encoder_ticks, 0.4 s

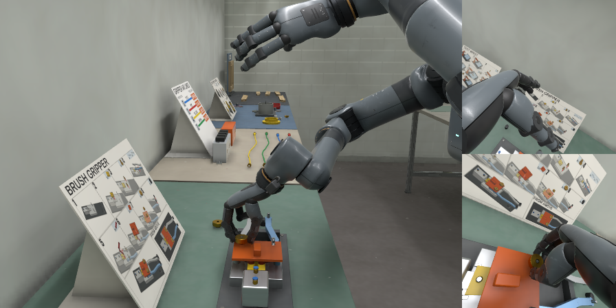R joints 46 45 -69 107 23 -87 98, 576 -116 78, -2 0 -100, 91 -42 -1, 20, tips 16 27 123, 25 66 124, 6 60 125, -13 42 56. L joints 77 57 -33 119 -127 89 -54, 539 2 501, 49 -68 -55, -80 -60 4, 96, tips 17 13 122, 29 -106 123, 6 -107 125, -18 -107 121. Torso joints 685. Base. Camera 598 853 505, 0 -97 -23, -100 0 0
2577,2556,1269,3268,2310,1055,3158,20,16,27,123,25,66,124,6,60,125,-13,42,56,2920,2699,1669,3399,604,3058,1431,96,17,13,122,29,-106,123,6,-107,125,-18,-107,121,685,0,0,2048

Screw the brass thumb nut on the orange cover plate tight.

2591,2394,1322,3123,2336,799,3429,8,16,26,123,25,67,124,6,61,125,-14,42,56,2919,2699,1669,3400,603,3057,1432,96,17,13,122,29,-106,124,6,-107,125,-18,-107,121,685,0,0,2048
